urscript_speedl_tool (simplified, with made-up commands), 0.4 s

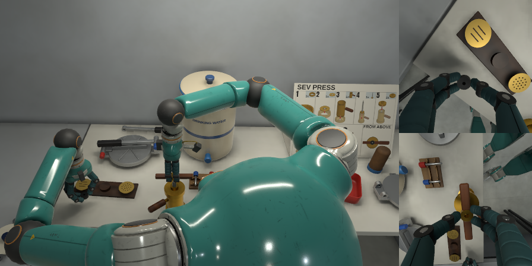R -69 724 679, 0 100 1, -3 1 -100, 16, tips 0 -17 145, 12 16 146, -12 17 147. L -372 834 685, -1 100 0, 78 1 62, 16, tips 0 16 146, 12 -17 146, -12 -17 147. Base. Camera 906, 1 64 77, 100 -1 0

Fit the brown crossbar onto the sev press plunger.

right: speedl(in_tool([-0.003, 0.000, 0.029, -0.02, -0.01, -0.53]), a=5)
right: rq_move(253)
right: set_thumb([0.000, 0.000, 0.000])
right: set_index([0.000, 0.000, 0.000])
right: set_middle([0.000, 0.000, 0.000])
left: speedl(in_tool([0.000, 0.000, 0.000, 0.00, 0.00, 0.00]), a=5)
left: rq_move(252)
left: set_thumb([0.000, 0.000, 0.000])
left: set_index([0.000, 0.000, 0.000])
left: set_middle([0.000, 0.000, 0.000])
set_base([0.000, 0.000, 0.000])
